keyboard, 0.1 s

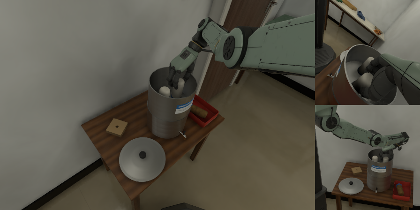R 145 523 621, 0 100 0, -81 0 -58, 40, tips 20 27 148, 32 86 150, 7 86 150, -13 48 75. Base. Camera 1434, 5 74 67, 100 -7 0

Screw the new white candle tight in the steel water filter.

> e1 x15 ring 0 1 -2
